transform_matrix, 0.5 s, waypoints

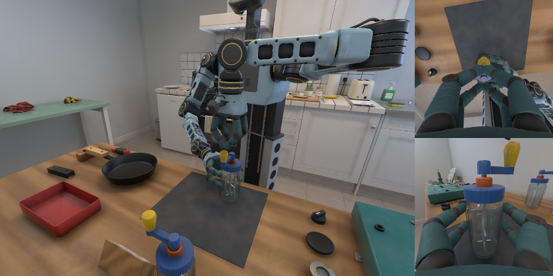R 402 234 75, 26 97 0, 97 -26 0, 56, tips 19 -35 130, 19 37 131, -19 37 131, -19 -35 131. L 432 248 204, 0 0 -100, 25 -97 0, 0, tips 18 5 130, 19 -6 130, -19 -7 130, -19 4 131. Base. Camera 787 578 410, -60 -71 -37, -76 64 1
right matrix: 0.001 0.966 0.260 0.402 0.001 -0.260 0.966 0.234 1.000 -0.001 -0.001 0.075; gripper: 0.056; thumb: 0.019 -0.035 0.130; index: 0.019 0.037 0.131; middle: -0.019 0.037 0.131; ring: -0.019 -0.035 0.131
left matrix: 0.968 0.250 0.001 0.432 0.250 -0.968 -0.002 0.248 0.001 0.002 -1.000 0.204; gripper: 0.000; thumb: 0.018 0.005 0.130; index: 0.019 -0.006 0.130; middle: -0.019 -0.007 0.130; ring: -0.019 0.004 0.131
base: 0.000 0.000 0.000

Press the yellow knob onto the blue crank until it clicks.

right matrix: 0.000 0.967 0.256 0.400 -0.002 -0.256 0.967 0.228 1.000 -0.001 0.002 0.075; gripper: 0.073; thumb: 0.019 -0.048 0.130; index: 0.019 0.050 0.131; middle: -0.019 0.050 0.131; ring: -0.019 -0.048 0.131
left matrix: 0.970 0.243 0.004 0.392 0.243 -0.970 -0.002 0.247 0.003 0.003 -1.000 0.250; gripper: 0.080; thumb: 0.018 0.048 0.131; index: 0.019 -0.047 0.131; middle: -0.019 -0.048 0.131; ring: -0.019 0.048 0.131
